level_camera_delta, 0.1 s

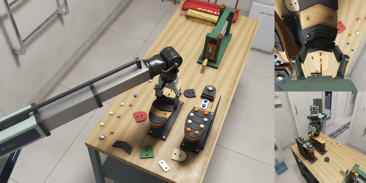R 119 1022 861, 0 100 0, -90 0 44, 79. Base. Camera 1210, -1 75 66, 100 1 0

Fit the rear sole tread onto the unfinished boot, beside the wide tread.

R500507500500500500490 B500500500
